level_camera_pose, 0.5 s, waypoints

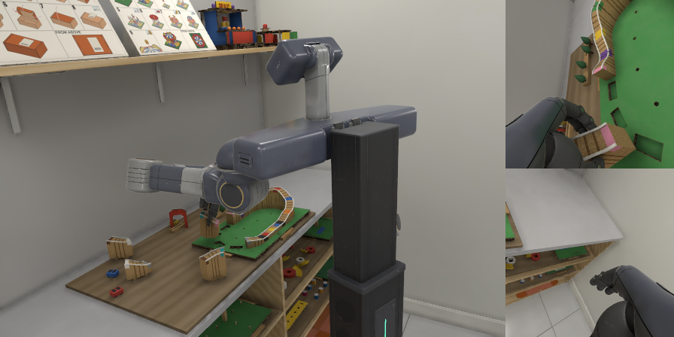R 412 553 1529, 1 100 0, -3 0 100, 96, tips 15 -12 123, 21 106 124, 4 106 125, -13 107 122, -28 104 102. L -209 602 1403, -31 95 0, -4 -1 -100, 31, tips 15 -24 124, 24 -70 125, 7 -70 125, -10 -43 56, -22 -41 51. Base. Camera 725, -2 28 96, 100 8 0
R603638632501600500497500600096t500500500i500500500m500500500r500500500l500500500 L448651601469595500496499400031t500500500i500500500m500500500r500500500l500500500 B500500500

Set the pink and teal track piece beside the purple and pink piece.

L452650614476596485552499414016t501487497i499506499m500505499l501501500
